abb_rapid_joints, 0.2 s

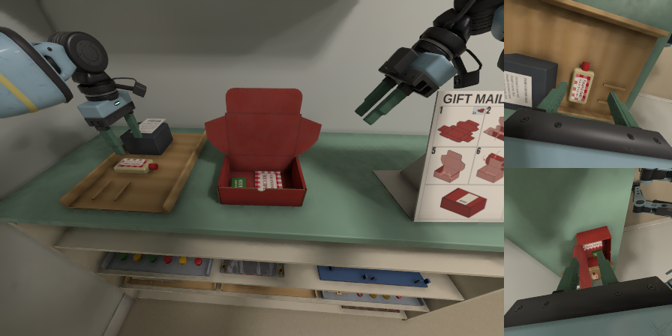R joints 149 40 -101 67 -47 90 -60, 599 -230 224, -1 50 -86, -100 0 1, 34. L joints 139 43 -97 64 100 -99 -68, 622 369 121, 0 -2 -100, -100 0 0, 76. Torso joints 330. Base. Camera 223 4 380, 76 4 -65, 5 -100 0
T_ROB_R: MoveAbsJ [148.9,39.9,-100.7,66.8,-46.9,89.9,-59.7], vmax, fine, tool0;
T_ROB_R: g_MoveTo 33.5;
T_ROB_L: MoveAbsJ [138.9,42.8,-96.9,64.4,100.1,-99.1,-68.2], vmax, fine, tool0;
T_ROB_L: g_MoveTo 75.5;
Set_torso [330.4];
Set_base [0.0,0.0,0.0];

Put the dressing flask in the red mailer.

T_ROB_L: MoveAbsJ [137.0,42.6,-99.5,59.0,99.6,-95.9,-73.9], vmax, fine, tool0;
Set_base [-0.2,0.2,0.0];
